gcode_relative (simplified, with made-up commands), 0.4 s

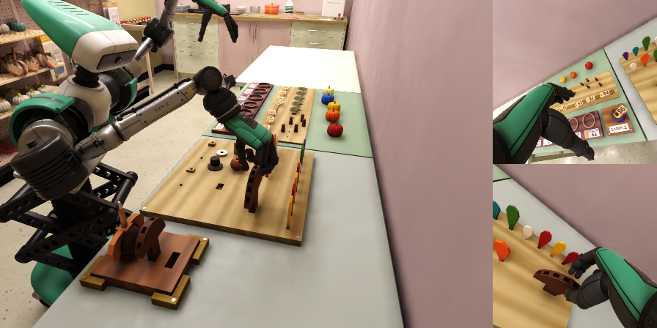R 635 -339 121, 0 0 -100, 96 -27 0, 26, tips 15 26 125, 24 67 125, 7 67 125, -10 40 66, -21 39 60. L 519 196 312, 0 0 -100, -100 0 0, 96, tips 15 12 123, 21 -106 124, 4 -106 125, -13 -107 122, -28 -104 102. Base. Camera 600 -956 502, 2 86 -52, 100 -1 2

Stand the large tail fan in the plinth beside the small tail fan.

T1 G91 G1 X-0.2 Y-0.6 Z-11.2 A0.0 B0.0 C0.0 S26.0
